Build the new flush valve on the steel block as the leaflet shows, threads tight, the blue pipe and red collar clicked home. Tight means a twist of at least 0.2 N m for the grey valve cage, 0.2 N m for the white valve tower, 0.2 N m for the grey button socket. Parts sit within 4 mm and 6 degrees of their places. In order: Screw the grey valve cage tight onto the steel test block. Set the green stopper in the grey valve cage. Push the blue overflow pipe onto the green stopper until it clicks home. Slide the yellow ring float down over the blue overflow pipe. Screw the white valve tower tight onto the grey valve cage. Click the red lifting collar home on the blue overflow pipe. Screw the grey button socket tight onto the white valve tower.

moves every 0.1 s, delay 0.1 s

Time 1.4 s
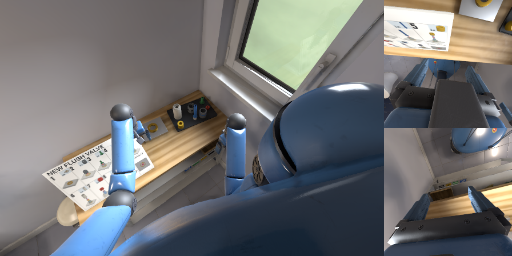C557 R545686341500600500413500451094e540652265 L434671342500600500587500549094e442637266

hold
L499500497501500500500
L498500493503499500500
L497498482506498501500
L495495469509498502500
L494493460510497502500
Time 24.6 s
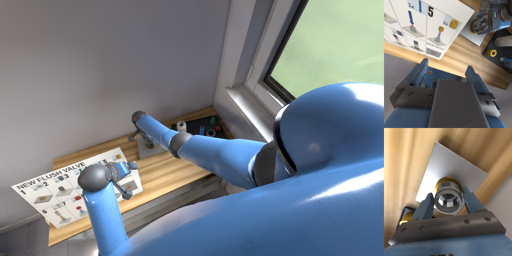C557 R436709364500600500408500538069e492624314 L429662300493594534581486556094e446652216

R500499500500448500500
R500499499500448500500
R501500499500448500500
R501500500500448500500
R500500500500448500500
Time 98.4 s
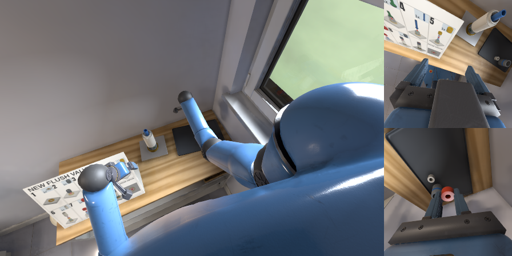C557 R502695390526597504491499600031e520637315 L428662300493594534581486556094e446652216

R452476487
R452476487
R453476486500500502500
R453475485
R453476484500500502500
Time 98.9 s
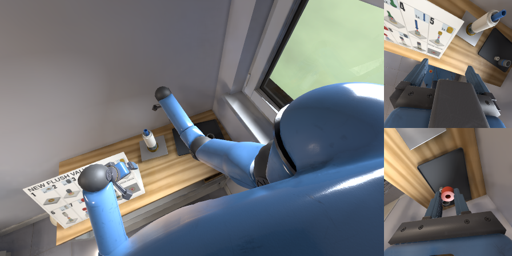C557 R476681382523597504491498600031e508633315 L428662300493594534581486556094e446652216

R453476484
R454475483500500502500
R454475483
R454477482500500501500
R455480478500500501500
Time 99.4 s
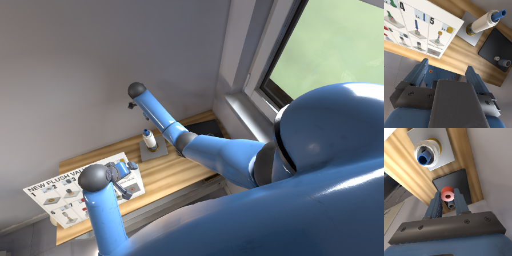C557 R449668373521598504491497600031e494624315 L428662300493594534581486556094e446652216

R459484476499500502500
R472495481498501501500
R486506489498501500500
R495509495
R499506499
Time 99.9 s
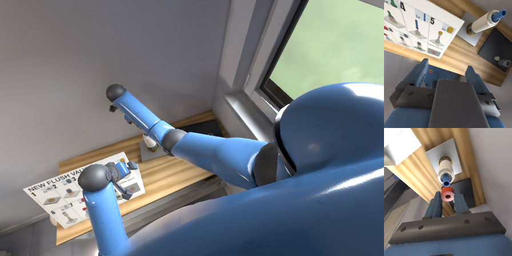C557 R436667365520598502492500600031e486619314 L429662300493594534581486556094e447652216

R501503500
hold
hold
hold
R500505500
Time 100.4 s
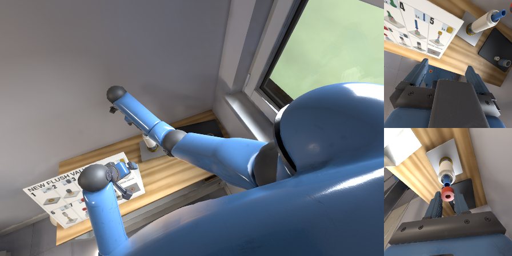C557 R436667365520598502492500600031e486620313 L428662300493594534581486556094e446652216

R500511500
R500517499
R499520499
R500517499
R500510500
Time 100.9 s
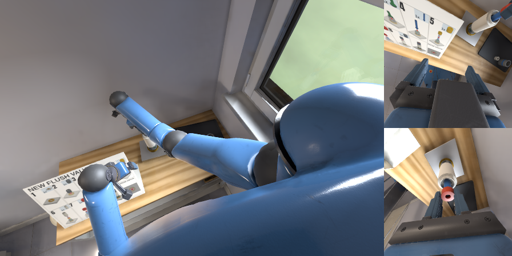C557 R436676364520598502492500600031e487620313 L428662300493594534581486556094e446652216

R500506500
R500503500
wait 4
R500501500
hold
hold
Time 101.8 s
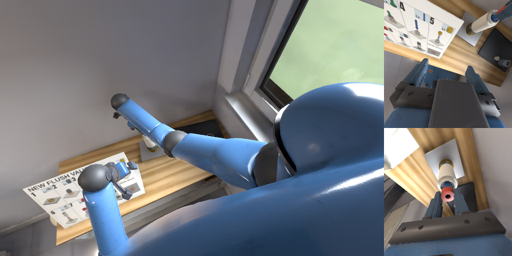C557 R436678365520598502492500600030e486620313 L428662300493594534581486556094e446652216

R501507500
R501513500
R501518500
R501522499
R500521501
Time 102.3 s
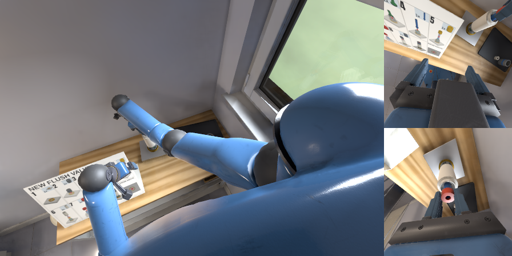C557 R435679366520598503492499600031e485619315 L428662301492594534581486556094e445652218

R501522500
hold
R502517501
hold
hold
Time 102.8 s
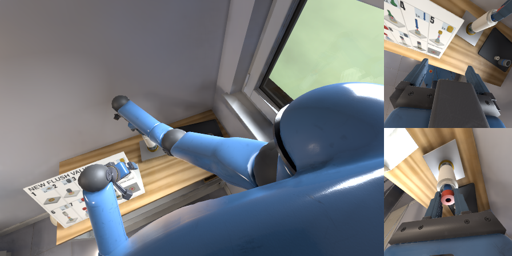C557 R435681366520598502492499600030e485619315 L428662301492594534581486556094e446652217

R502510500
R501504500
R501497501
R501490500
R500485500
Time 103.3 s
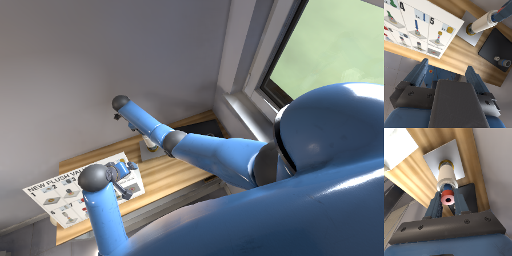C557 R436679364520598502492500600030e487620312 L429662300493594534581486556094e447652215

R500486498
R500490499
R500495500
hold
R500499500
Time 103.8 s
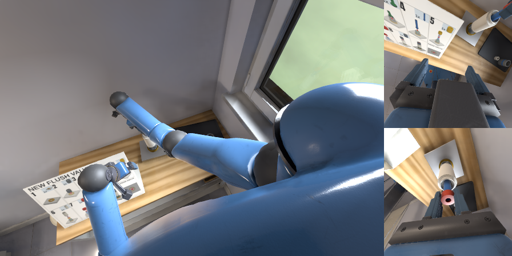C557 R436675365519598502492499600030e486620313 L428662300493594534581486556094e446652216

hold
hold
hold
hold
R501499500
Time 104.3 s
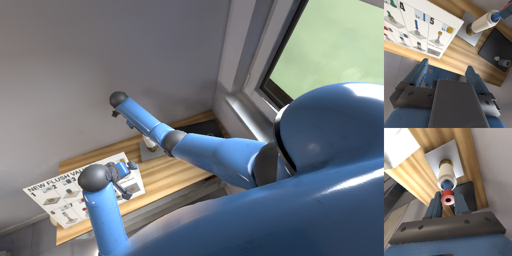C557 R436675365519598502492499600030e486620313 L428662300493594534581486556094e446652216

R501499500
hold
hold
R501505499
R501511499
R501513499
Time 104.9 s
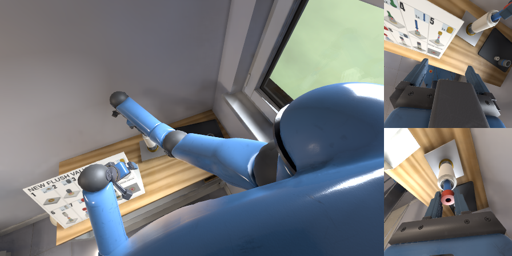C557 R436676365519598502492500600030e487620313 L428662300493594534581486556094e446652216

R500512499
R500508500
R500504500500500500512
hold
hold
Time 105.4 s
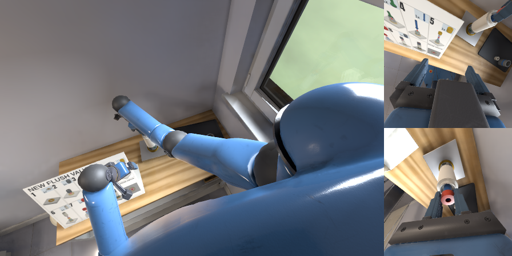C557 R436681365519598502492499600030e487620313 L428662300493594534581486556094e446652216

hold
hold
hold
hold
hold
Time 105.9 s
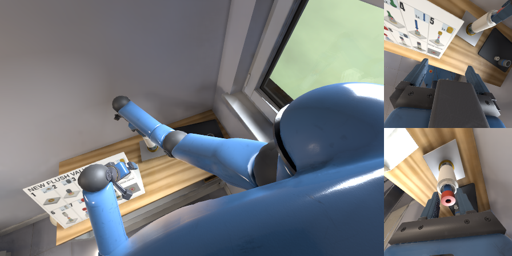C557 R436681364519598502492500600042e487620313 L429662300493594534581486556094e447652216

R501492500
R502483500500499500532
R508474502499495501500
R517471504498491502500
R532487507498489502500
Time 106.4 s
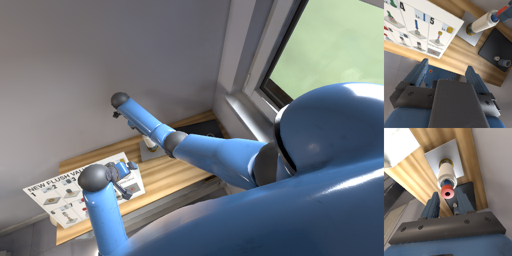C557 R438672365518598502487500599042e490623313 L429662300493594534581486556094e447652216

R544506510498488502500
R548518511498488502500
R548521510498489502500
R547522509498490502500
R546521508498491501500
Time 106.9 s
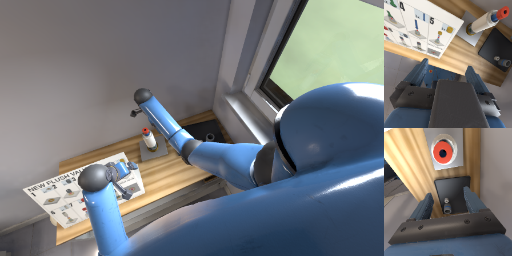C557 R462678370513599502466502594074e507636309 L428662300493594534581486556094e446652216

R546521507498491501500
R546521507499490502500
R546521507499490502500
R547521506499491502500
R547521506499491502500
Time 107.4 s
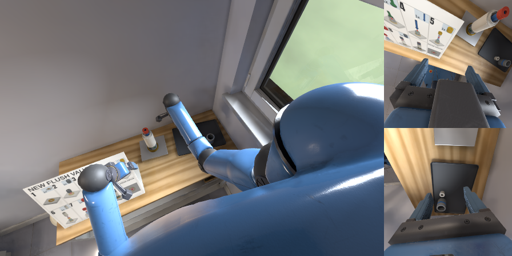C557 R488689374509600501449504586074e522643304 L428662300493594534581486556094e446652216

R547521506499490502500
R547520505499490501500
R547520504499491501500
R546521504499490502500
R546522504499489502500
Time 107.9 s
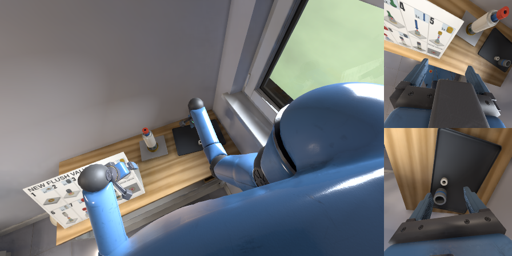C557 R514701377505600500434503575074e533647299 L428662300493594534581486556094e446652216

R542523503500489502500
R535524502500489503500
R521521502500491502500
R508517501500495501500
R501510500
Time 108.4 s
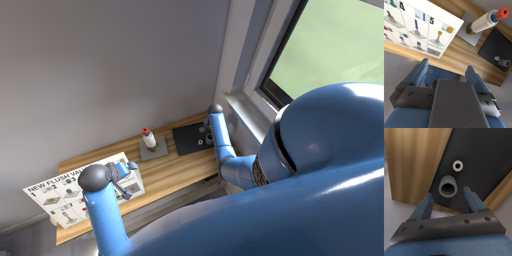C557 R531713378500600500421500561074e538647299 L428662300493594534581486556094e446652216

R500505500
hold
hold
hold
R499507500
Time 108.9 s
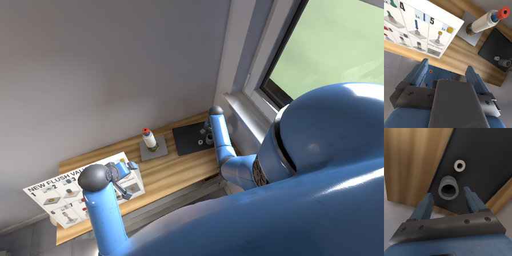C557 R532716378500600500421500561074e538647299 L428662300493594534581486556094e446652216

R498515501
R499524501
R500530500
R500525499
R500516500
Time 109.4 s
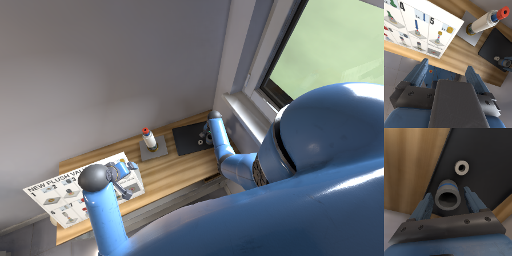C557 R531728378500600500421500561074e538646302 L428662300493594534581486556094e446652216

R500509500
R500504499
R500501500
hold
hold
R500500499500499500476
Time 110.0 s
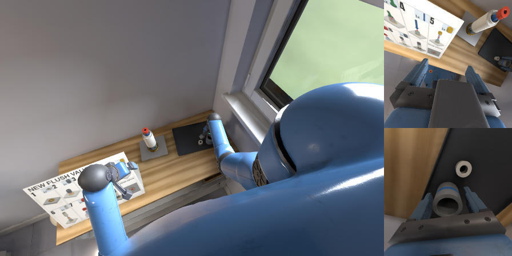C557 R531731379500600500421500561074e538645303 L428662300493594534581486556094e446652216

hold
R500500500500500500500
hold
hold
hold
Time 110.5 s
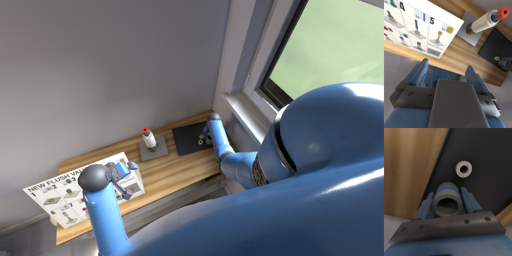C557 R531731379500600500420500560053e538645303 L428662300493594534581486556094e446652216

hold
hold
R500491500500500500496
R499482500500499500500
R493469500500494500500
R486459500500488500500
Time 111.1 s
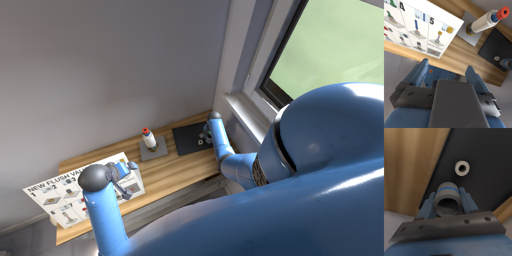C557 R530723378500600500418500557053e537646301 L428662300493594534581486556094e446652216

R475459500500485499500
R465463499500485500500
R459466500501486500500
R457469499501486500500
R456471498500486501500
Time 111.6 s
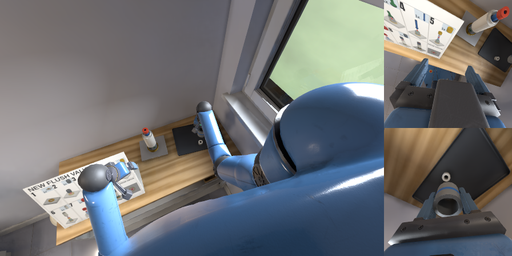C557 R511703378501600502405500533053e532646300 L428662300493594534581486556094e446652216

R456471498500487501500
R456471498501487501500
R456471497501486500500
R456471496500486500500
R456471496500487501500
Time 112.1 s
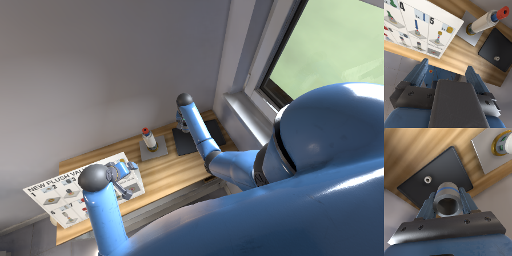C557 R487687377500600503400499507053e522643305 L428662300493594534581486556094e446652216

R456471496501487501500
R456471496501487501500
R456470495501487501500
R457470494501487501500
R456471493501486500500
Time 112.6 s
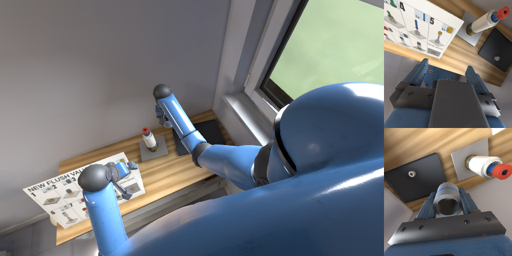C557 R462671375497600505402498482053e510636311 L428662300493594534581486556094e446652216

R456473492501486500500
R455477488500485500500
R457483484499484499500
R465497482498484498500
R475512483497485498500
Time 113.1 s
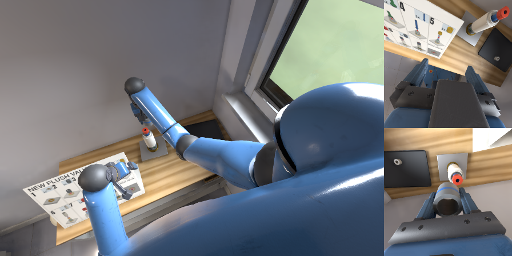C557 R438663367499600502413500451053e495627313 L429662300493594534581486556094e447652216

R487518489497489498500
R495516496498494499500
R500510499
R501505500
hold
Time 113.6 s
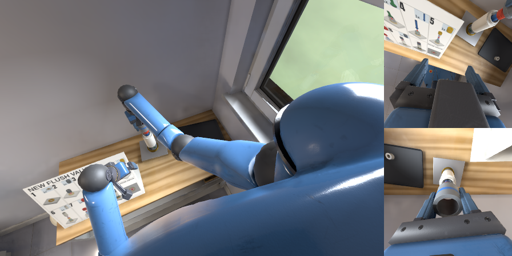C557 R435669365500600500417500445053e493626312 L428662300493594534581486556094e446652216

R500500500
hold
hold
R500507500
R501514500
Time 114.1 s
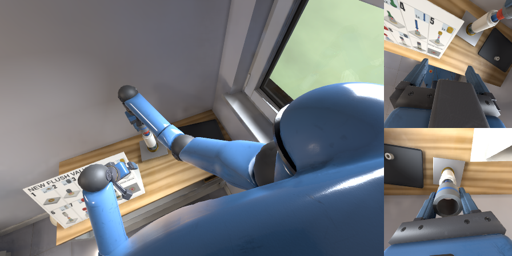C557 R435670365500600500417500445053e493626312 L428662300493594534581486556094e447652216

R501522499
R500525499
R500521499
R500515500
R501510500
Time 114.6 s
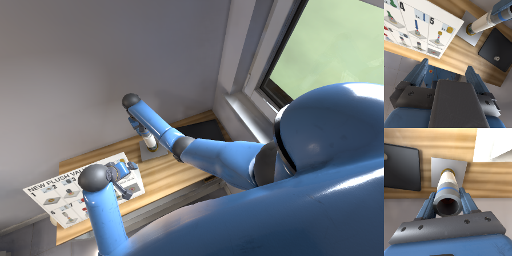C557 R436682365500600500417500445053e494628311 L428662300493594534581486556094e446652216

R501507500500501500500
R500504500501508500500
R500504500500515500500
R500504501500518500500
R500504500500517500500
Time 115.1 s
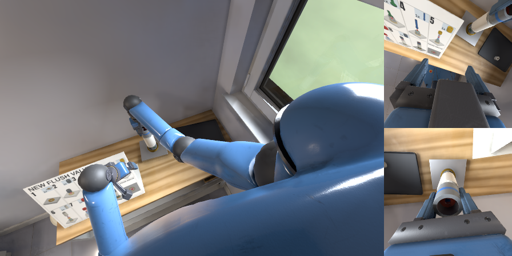C557 R435683365500600500408500461053e494628312 L428662300493594534581486556094e446652216

R500504500500511500500
hold
hold
R500504500500523500500
R500504500500545500500
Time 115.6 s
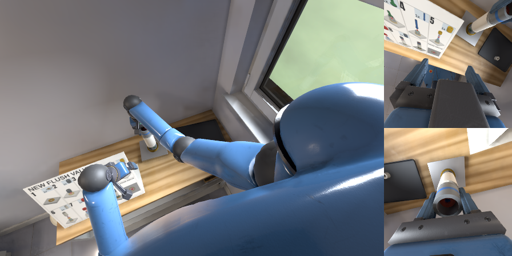C557 R435683365500600500402500483053e494628312 L428662300493594534581486556094e446652216

R500504500500552500500
R500504500500553500500
R500504500500554500500
R500504500500554500500
R500504500500553500500
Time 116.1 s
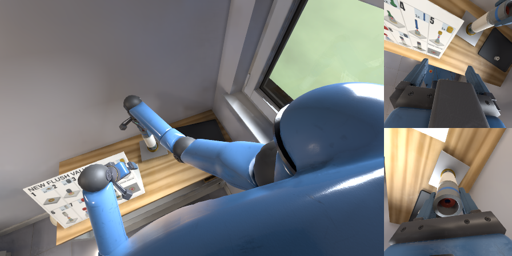C557 R435683365500600500432500573053e494628311 L428662300493594534581486556094e446652216

R500504500500553499500
R500504500500553499500
R500504500500554500500
R500504500500554500500
R500504500500550499511
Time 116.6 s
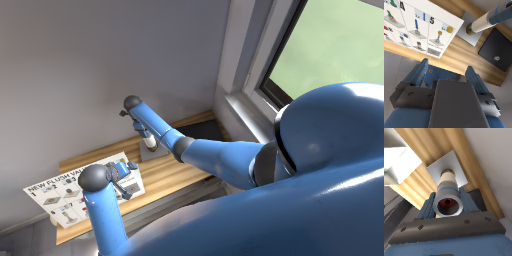C557 R435683365500600500534500594053e495628311 L428662300493594534581486556094e446652216

R500504500500531499500
R500504500500511500500
R500503500
R500499500500496500500
R500499500500477500500
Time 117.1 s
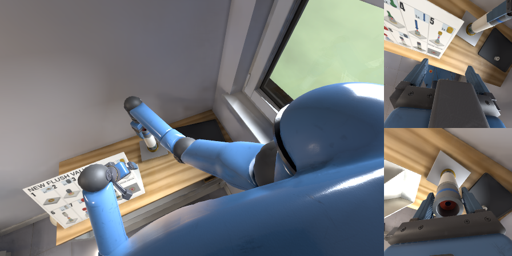C557 R436684364500600500549500587064e495628310 L429662300493594534581486556094e447652216

R500499499500456500500
R501499499500447500500
R500499500500445500500
R500499501500445500500
R500499500500445500500
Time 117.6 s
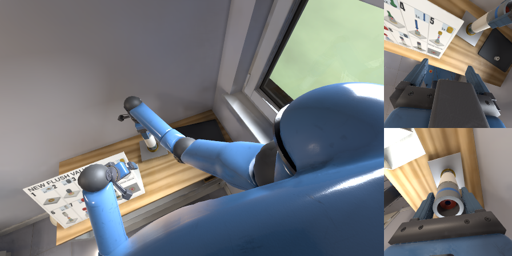C557 R436684365500600500457500590064e495628311 L428662300493594534581486556094e446652216

R500500500500445500500
R500500500500445500500
R500499500500445500500
R500499500500445500500
R500500500499445500500
